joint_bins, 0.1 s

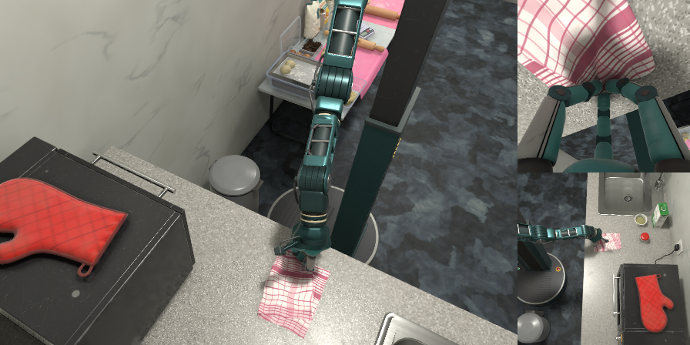R joints -105 41 40 14 -43 158, -86 549 926, 0 0 -100, 50 -87 0, 8, tips 0 -11 152, 10 6 152, -11 7 152. Torso joints 830. Camera -203 1060 1872, 29 -57 -77, -88 -48 2

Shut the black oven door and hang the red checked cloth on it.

128 129 127 128 129 128 0 128 129 128 127 128 128 128 128 128 128
